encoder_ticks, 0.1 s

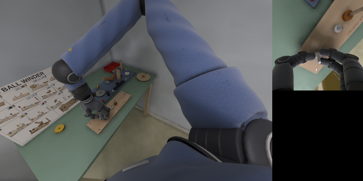R joints 116 11 -113 129 -64 14 -42, 498 32 36, -5 -9 -99, -41 -91 10, 9, tips 0 -17 158, 15 14 160, -15 14 160. Torso joints 588. Base. Camera 129 -39 577, 63 -32 -70, -45 -89 0
3367,2176,757,3511,1317,2204,1569,9,0,-17,158,15,14,160,-15,14,160,588,0,0,2048

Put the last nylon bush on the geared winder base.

3356,2173,751,3511,1319,2189,1570,0,0,-14,157,15,12,159,-15,10,158,588,0,0,2048
